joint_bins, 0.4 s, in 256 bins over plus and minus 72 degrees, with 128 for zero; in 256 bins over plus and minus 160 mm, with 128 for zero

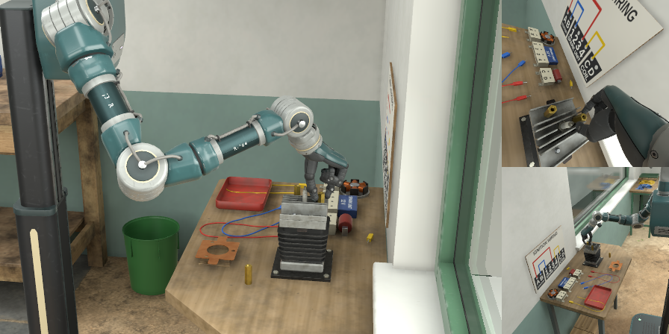R joints 28 30 -25 95 44 -73 -9, 574 -141 180, -3 -2 -100, 82 56 -4, 9, tips 16 30 124, 16 63 125, 7 45 63, -10 42 56, -22 41 51. Torso joints 876. Base. Camera 475 -1678 829, -3 93 -36, 100 4 0

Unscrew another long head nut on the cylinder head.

125 107 129 133 64 96 211 25 127 128 128 127 129 128 128 128 132 128 127 134 127 128 131 128 128 128 128
